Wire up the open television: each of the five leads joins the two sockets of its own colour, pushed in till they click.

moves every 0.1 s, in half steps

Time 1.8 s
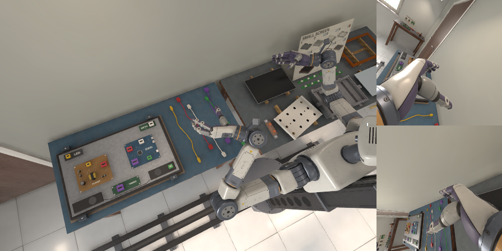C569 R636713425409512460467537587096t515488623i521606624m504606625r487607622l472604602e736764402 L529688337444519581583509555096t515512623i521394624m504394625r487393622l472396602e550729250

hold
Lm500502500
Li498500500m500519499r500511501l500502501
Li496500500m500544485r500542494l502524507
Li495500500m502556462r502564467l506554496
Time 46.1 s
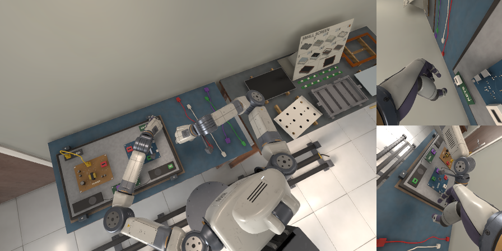C569 R510740327507598521405513473020t515522624i515572625m506544574r490540566l479539560e592720368 L464765359460566564416500446021t515478625i515428625m506456574r490460566l478461560e441731237

R554474513470492488500 L543510550
R558486515466492486500 L549510556
R554510516464492485500 L555510561
R548534519463492486500 L556510566
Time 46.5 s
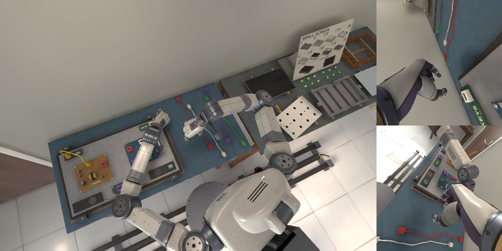C569 R521739329515599499408514464021t515522624i515572625m506544574r490540566l479539560e603721369 L474767370460566564416500446021t515478625i515428625m506456574r490460566l478461560e447734248

R544558520463490486500 L558512570
R541572521464490488500 L558514570
R539578521463492489500 L558516567500502500500
R540580519463492489500 L559520566
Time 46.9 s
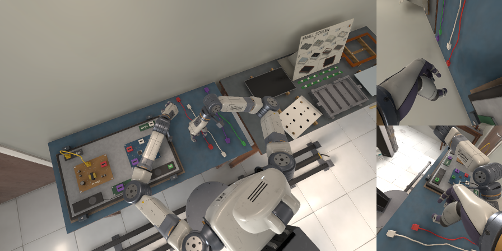C569 R529751332523595478411512456021t515522624i515572625m506544574r490540566l479539560e615730366 L484770382460566564415500447021t515478625i515428625m506456574r490460566l478461560e457736263

R539580521463492489500 L556524566
R540580519463492489500 L555530564
R540582519464494491500 L550532560
R540580519466496492500 L548532554
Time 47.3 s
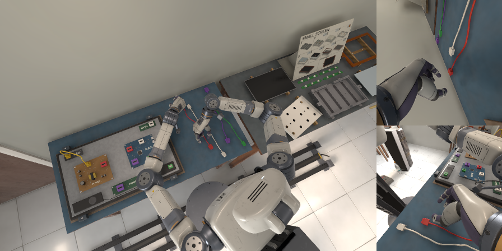C569 R538768335532583454414504449021t515522624i515572625m506544574r490540566l479539560e622738361 L496776397460566564415500447021t515478625i515428625m506456574r490460566l478461560e469737275

R537574516473496493500 L542528546e555486547
R531566514479496496500 L536526540e547478540
R524548510489498497500 L525518529e534478531
R517532505494500497500 L517512520e527488524
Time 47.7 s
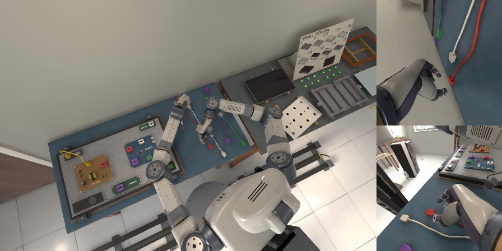C569 R544780337535575444415500447021t515522624i515572625m506544574r490540566l479539560e625743358 L502781404460566564415500447021t515478625i515428625m506456574r490460566l478461560e479734284

R509516503499500499500 L507506510e514492511
L503502503
hold
R500500500
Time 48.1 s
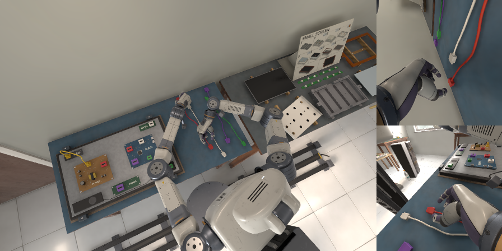C569 R545781337535575444415500447021t515522624i515572625m506544574r490540566l479539560e625743357 L503781405460566564415500447021t515478625i515428625m506456574r490460566l478461560e481733285

L500500500
R503504497t500503500i500497500 L500504503t500495499i500502499
R506510491t501509498i501491498m500500499r500500498l500500499 L497512506t500490498i500508499m500500498r500500499l500500498
R508518483t500504500i500496500m500500501r499500500l500500499 L496522507500498500500t500496499i500502500m501500500r500501500l501500500
R512526479t501509498i501491498m500500498r500500498l500500498 L493530507t500492499i500507499m500500498r500500498l501500498
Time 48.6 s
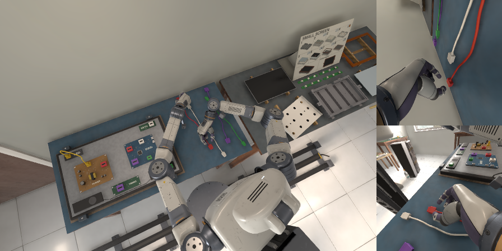C569 R546783336535575444415500447012t515528623i516566624m506544573r490540565l479539559e626744357 L502784406460566564415500447012t515471623i516433625m506456573r490460565l478461559e483733286

R511528480t500496501i499503501m500500501r500500501l500500501 L496530504t499504501i499498501m500500501r500500501l500500501
R508528489t500496501 L497526503
R501522496t499500501i499500501 L499518501t500499501i500502501
R500514500 L499512501i500506500
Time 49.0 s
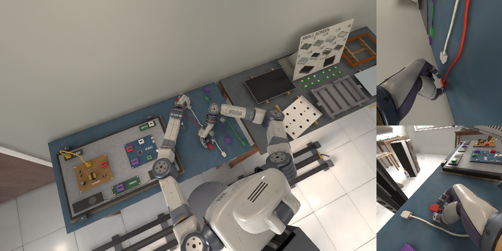C569 R548788333535575444415500447014t515526624i515568625m506544574r490540566l478539560e628746355 L502789406460566564416500446015t515474624i515432626m506456574r490460566l478461560e486735286

R500506500t500505500i500495500 Lt500495500
R500502500t500505500i500495500 Lt500495500i500507500
Rt500502500i500499500 L501502499t501495499i501506499r500500499
Rt500506498i501493498m500500499r500500499l501500499 Lt501488496i502513496m500500498r500500497l501500498
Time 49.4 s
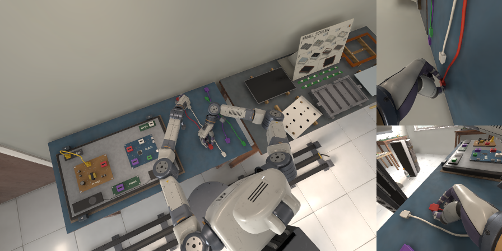C569 R548789333535575444415500447009t515530625i515564626m506544574r490540566l478539560e628746355 L502789406460566564416500446009t515470625i515436626m506456574r490460566l478461560e487736286

Rt501514496i502486495m500500497r500500497l501500497 L500502500t502480493i503519492m500500497
Rt501520493i503480493 Lt502479493i503519492r500500497l501500497
Rt501513496i502487496m500500497r500500497l501500497 Lt503479493i504520493m500500497r500500497
Rt500508498i501493498m500500497r500500497l501500497 Lm500500497r500500497l501500497
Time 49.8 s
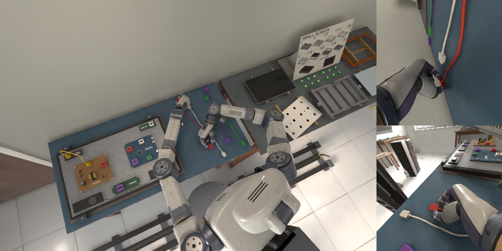C569 R548789333535575444415500447007t515531624i515562625m507544571r490540563l479539557e628746355 L502789406460566564416500446007t515469624i515438625m506456571r490460562l479461557e487736286

Rm500500497 Lm500500497r500500497
Rm500500497r500500497l500500498 Li502520492m500500497r500500497l500500498
Rm500500497r500500497l500500498 Lm500500497l500500498
Lm500500497r500499497l500500498
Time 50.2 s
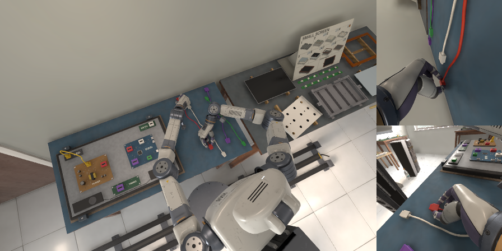C569 R547789333535575444415500447008t515530624i515563625m507544568r490540560l479539554e628746355 L502789406460566564416500446007t515469624i516438625m506456567r490460559l479461554e487736286

Rm500500497r500501498l500501498
L500500500t503479493m500500497l500499498
R500494500m500500497 L500492500
R500484503m500501498r499501499l500501499 L501482499t503478493m500499498r499499499
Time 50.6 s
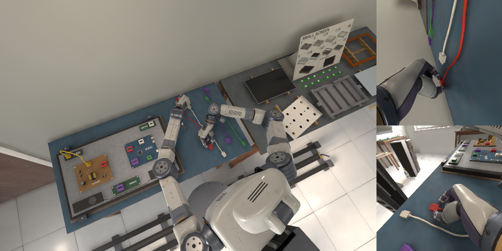C569 R548789333535575444415500447008t515530624i515563625m507544565r491541558l479540552e628746355 L502789406460566564416500446007t515469624i515438625m506456564r491459557l479460552e487736286

R499470504 L501464496500498500500
R497458503 L500448492501496496500r499498499l500499499
R494448503504502501500m500500499r500501499l500501499e503476514 L493434485501488487500e449480484
R489444506510502504500e503472517 L483428475501480476500e440478476
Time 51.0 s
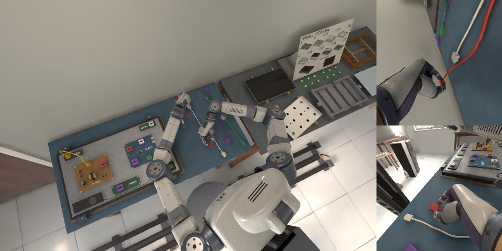C569 R547780334534576445415500448008t515530624i515563625m507545563r490542556l478541551e628743357 L501778404460568562419505442007t515469624i515438625m506455563r490458556l478459551e480733284

R480446506516502507500 L468426464501468465500e434494461
R472450503520502508500 L454426455502458455500
R460458503523502511500 L443430447502450449500
R452466504529502514500 L435430443503446448500
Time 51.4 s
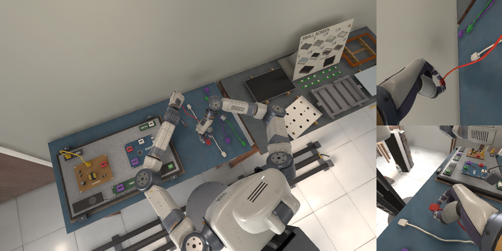C569 R540771335528585456414502449008t515530624i515563625m507545562r490542556l478542551e627739360 L492764394466578552444527422007t515469624i515438625m506455563r490457556l478459551e468735275

R443474504531502514500 L433430443502444449500
R439476502533504515500 L433430443502440452500
R436478502533504515500 L434430442501438453500
R436480502531504516500 L437432442499436458500
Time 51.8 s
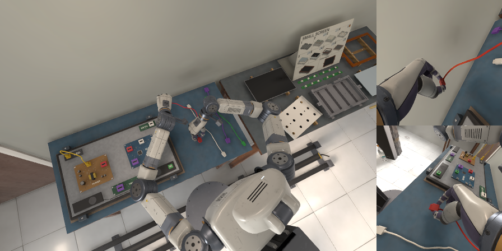C569 R528767337518595476412505452008t515530624i515563625m507545562r490542556l478542551e620737362 L479750382474588541491540409007t515469624i515438625m506455563r490457556l478459551e463741266

R436480502533504518500 L435432443498434459500
R438482504533504518500 L435434443498434462500e493488502
R439482502531504516500 L437434444495434465500
R438482501531504516500 L437434442494432466500
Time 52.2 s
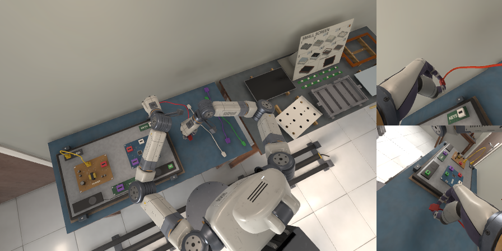C569 R515763338507600497411505455008t515530624i515563625m507545562r490542556l478542551e611736364 L466737370482594530542535416007t515469624i515438625m506455563r490457556l478459551e461740265

R436484500531504516500 L438444440495434470500
R433488497529504517500 L437460439498438473500e479464499
R425490494527504515500 L435484437504444479500e469478478
R419494489527502515500 L432506432508450486500
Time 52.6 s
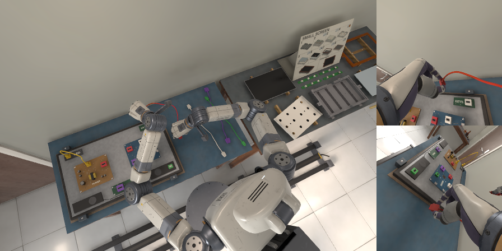C569 R503761338498599515409504458008t515530624i515563625m507545562r490542556l478542551e600735364 L455730359487596525574526438007t515469624i515438625m506455563r490457556l478459551e458735265

R413496486527502515500 L434530428514456491500
R411496483524502515500t501510497i502490497r500501500 L432542426518460493500
R406498482524504515500t501513496i502488496 L431548425520464494500
R405498480524504515500t501515495i502486495 L431550425521464495500
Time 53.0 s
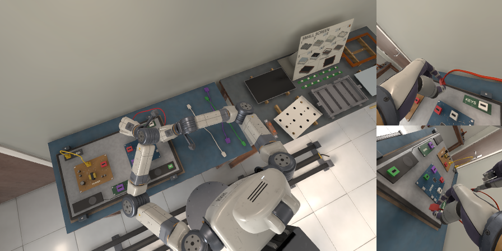C569 R482760336487593534408502461008t515531624i516563625m507545562r490543556l478542551e584736361 L439738343484593533591527468007t515469624i515438625m506455563r490457556l478459551e454744252

R402500480526502517500t501516495i502484495 L431550425523464494500
R404500482526502517500t502518494i503482494 L432550423522464491500
R404500482524502518500t501519494i503481493e424496466 L434548425522464491500
R404500482524502518500t502519494 L432550426522464491500
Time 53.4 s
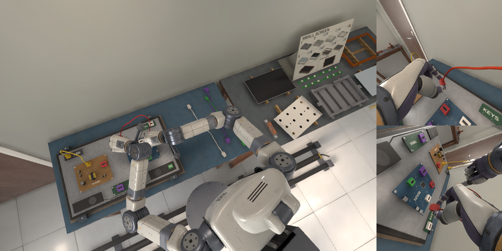C569 R462760333478584549407498462007t515531624i515562625m507545562r490543556l478542551e569736354 L426748328480588543597524496007t515469624i515438625m506455563r490457556l478459551e454754236

R406500482523502517500 L432550426524466490500
R408500483523502517500 L431550425524468487500
R418500484521502515500 L431548422524468487500
R432502487519500512500 L431548425524468487500e517522433
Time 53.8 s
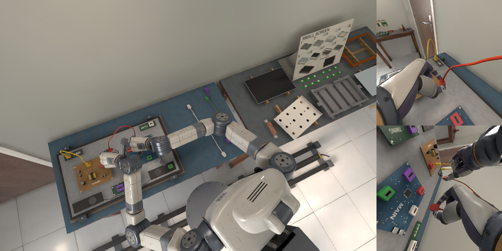C569 R444759330471573561407494463007t515531624i515562625m507545562r490543556l478542551e555735346 L412757313476582553597514521007t515469624i515438625m506455563r490457556l478459551e457761222

R450502491513500510500e464488474 L438550432524470487500e517518439
R466502495509500506500e476484485 L447550440521474487500
R482500499t501513496i502487496e487490493 L458548451515480490500
R494500500501500501500t500507498i501492498r500501499e496496499 L470540468511486494500
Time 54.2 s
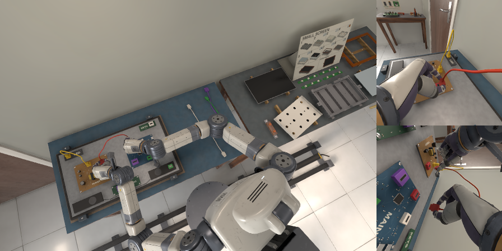C569 R438759329469569565408493463007t515531624i515563625m507545562r490543556l478542551e550733342 L402767302474576559593503538007t515469624i515438625m506455563r490457556l478459551e460764211

L484528485506492497500
Rt501508498 L494518494
hold
hold
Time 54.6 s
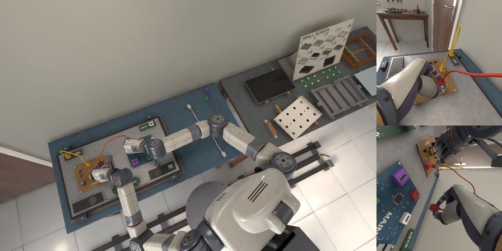C569 R438759329468569565407493463008t515530624i515563625m507545562r490544556l478542551e550733342 L400770301473575560592501540007t515469624i515438625m506455563r490457556l478459551e462766209

L500500500
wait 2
L500504500
L500508500500500503500
L501510499
L501510499
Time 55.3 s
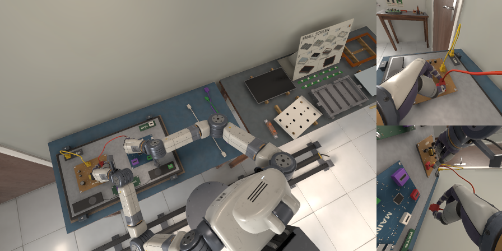C569 R438759329468569565407493463008t515530624i515563625m507545562r490544556l478542551e550733342 L400771301472575560592502540007t515469624i515438625m506455563r490457556l478459551e463766208

L500508500
L500508500
L500506500
L500506500
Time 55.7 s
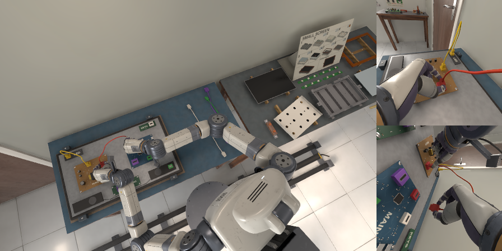C569 R438759329468569565407493463008t515530624i515563625m507545562r490544556l478542551e550733342 L400773301472575560592502540007t515469624i515438625m506455563r490457556l478459551e463767208

L500506500
L500506500
L500506500
hold
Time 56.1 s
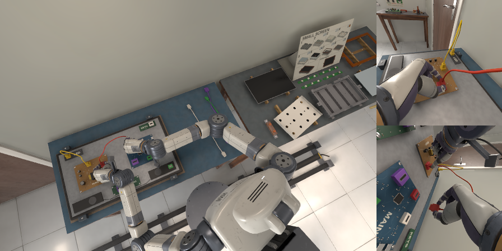C569 R438759329468569565407493463008t515530624i515563625m507545562r490544556l478542551e550733342 L400773301472575560592502540007t516469624i515438625m506455563r490457556l478459551e463767208

Lt501479492i504521492
hold
hold
hold
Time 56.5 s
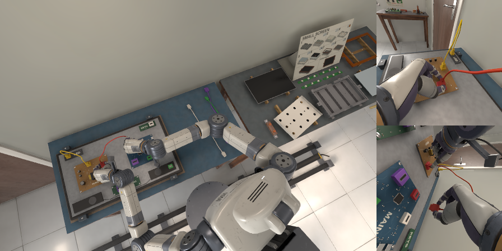C569 R438759329468569565407493463008t515530624i515563625m507545562r490544556l478542551e550733342 L400774301472575560592502540007t515468624i517438626m506455563r490457556l478459551e464767208

hold
L500508500500502500500t504470488i504529487
L500512500t504467485i505533484
L500514500t504466485
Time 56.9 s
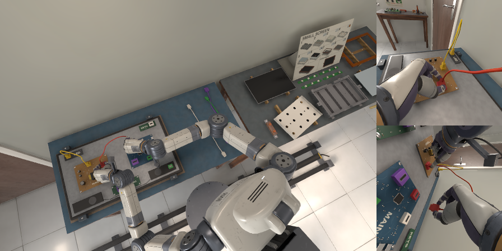C569 R438759329468569565407493463008t515530624i515563625m507545562r490544556l478542551e550733342 L400774300472575560592503540007t515468624i516438625m506455563r490457556l478459551e464767207

L500518503500502500500
L501522504
L501524504499502499500
L501526504497502497500
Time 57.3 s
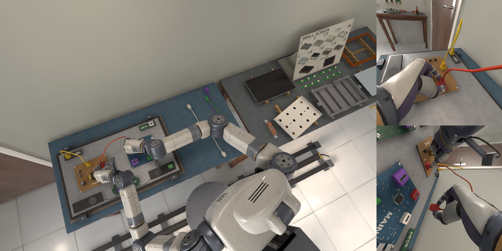C569 R438759329468569565408493463008t515530624i515563625m507545562r490544556l478542551e550733342 L400775300472574561592503539006t516468624i515438625m506455563r490457556l478459551e464767207

L500528506
L500526506
hold
hold
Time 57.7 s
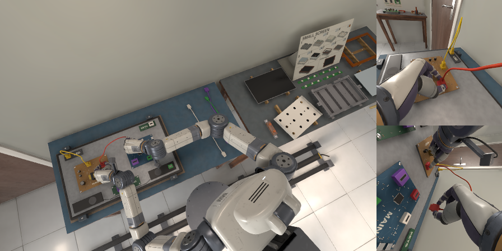C569 R439759329468569565408493463008t515530624i515563625m507545562r490544556l478542551e550733342 L400775300472574561592504538006t517468624i515438625m506455563r490457556l478459551e464767206

L501522504497502497500
L501516504499502499500t500483494i503518494
L501504501t499500500i500501500
R494506497 L501500501500498500500t500502500i500498500
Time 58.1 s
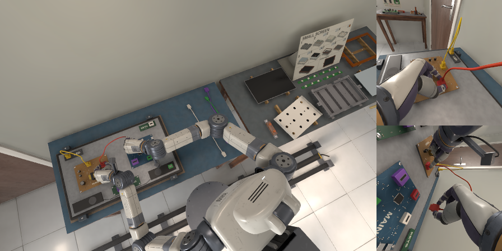C569 R438759329468569565407493463008t515530624i515563625m507545562r490544556l478542551e550733342 L400775300472574561593504538007t517468624i515436626m506455563r490457556l478459551e464767206

R491510492e491494494 L501498501t500504500i500497500
R487522482501502501500e483490489 Lt500510500i500491500m500500502r500501502l500501501
R481532476503502500500e477486483 L501496499t499511500i500490499m500500504r501503503l501502505
R480542472e476488479 L501490496t499507500i500493499m500500506r500502506l500501504
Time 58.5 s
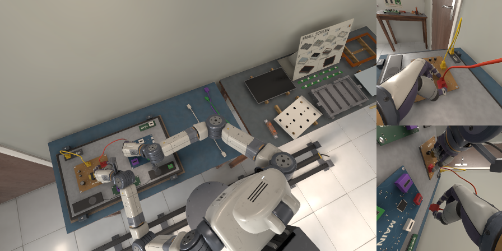C569 R436763326469568566407493464008t515530624i515563625m507545562r490544556l478542551e547731340 L401775300471574561592504538020t516477624i515428626m506455565r490459558l478460552e465768206

R481542476503500500500e478492479 L503482489i500499500m500500506r500501504l500501503
R488536483 L510470476t499500500m500500506r500500503l501501504e490488476
R494524492 L515458459m500501505r500500502l501501504
R499512496 L517452439r500500502l501500504
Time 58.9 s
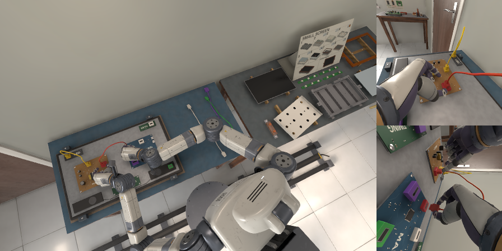C569 R433770322469568567407494464008t515530624i515563625m507545562r490544556l478542551e544731336 L403768294471574561592504539023t515479624i515427626m506456573r490460563l479461558e463766202

R500506500 L517458416r500500502l500500502
L515464404m500500501r500500502
L512462398r500500502e510464398
L511464414r500500502
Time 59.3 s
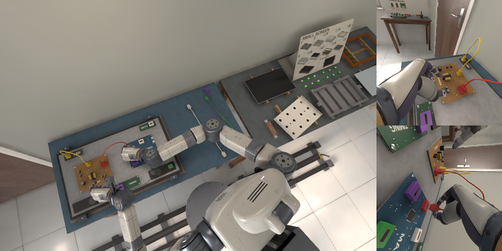C569 R433771322469568567407493464008t515530624i515563625m507545562r490544556l478542551e544732336 L406760275471574561592504539023t515479624i515427626m506456574r490460565l478461559e465761185

L509470436
R500500500 L504482465
L500492486
hold
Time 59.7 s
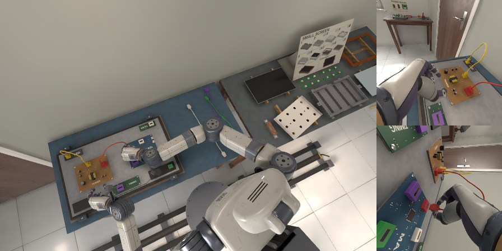C569 R433771323469568567407493464008t515530624i515563625m507545562r490544556l478542551e544732336 L407757269471574561592504538023t515479624i515427626m506456574r490460566l478461559e466757177

L500502500
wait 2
R500504500t501507498i501493498
R500508500i501494498m500500501r499499501l500500501 L500500500
R500510500t501506499
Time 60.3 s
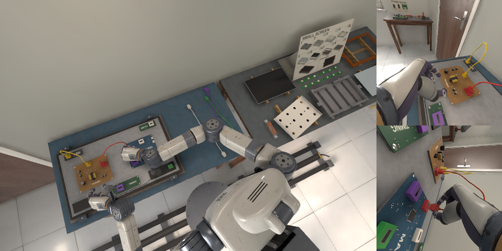C569 R433771322469567567407494464008t515530624i515563625m507545563r490543556l478542551e544732336 L407757269471574561592504539023t515479624i515427626m506456574r490460566l478461559e466758177

R500508500i501495499m500500502
R500508500t501505499r500500501l501499501
R500506500
R500506500m500500501r500500501
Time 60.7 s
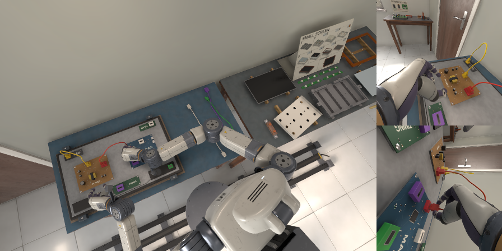C569 R433773322469568567407494464008t515530624i515564625m507545564r490543557l478541552e544733336 L407757269471574561592504538023t515479624i515427626m506456574r490460566l478461559e466758177

R500506500
hold
R500504500l500500501
Rt501506498i501492498
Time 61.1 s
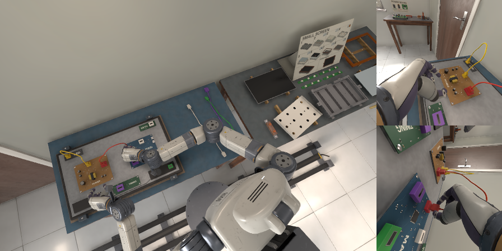C569 R433773322469567567407493463008t515531624i515564625m507545565r490542558l478541553e544733335 L407757269471574561592504538023t515479624i515427626m506456574r490460566l478461559e466757177

Rt501508498i501491497m500500499r500500499l500501500
Rt501509498i501490497l500501499
Rt502510498i502489497
Rt502512497i502489497m500500499r500501499l500500499
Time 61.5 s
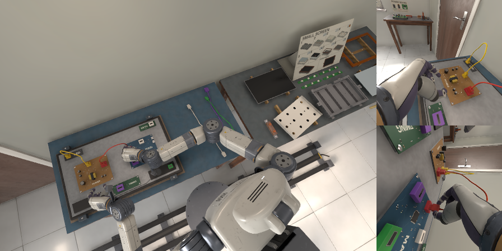C569 R433773322469567567407493463008t515531624i515563625m507545564r490542557l478542552e544733335 L407757269471574561592504538023t515479624i515427626m506456574r490460566l478461559e466758177

R500506503500502500500t502520493i503481493l501500500
R501510504t504529488i505472487
R501512504500504500500i505471487l501500500
R501516504t505529488i506470487
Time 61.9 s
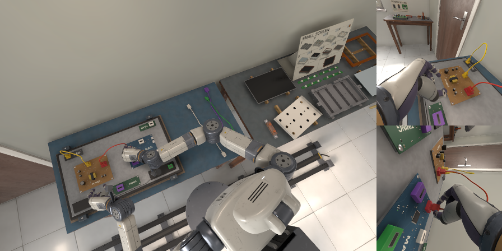C569 R433774322469567567407493465006t514532624i516563625m507545563r490543557l478542552e544734335 L407757269471574561592504539023t515479624i515427626m506456574r490460566l478461559e466757177

R502518507500504497500r500500499l500500499
R502520507500504497500i505470486
R503522508
R503526508499504499500
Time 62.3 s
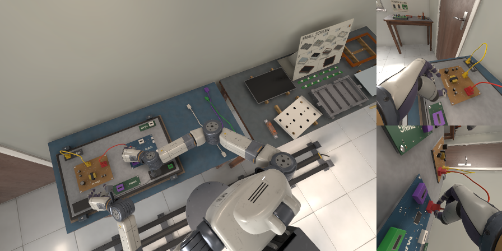C569 R433775322470567568406493466006t513533623i515563625m507544563r490543556l478542551e544735334 L407757269471574561592504539023t515479624i515427626m506456574r490460566l478461559e466757177

R503526511
R502520510500504497500
hold
Rt509528489i506470487
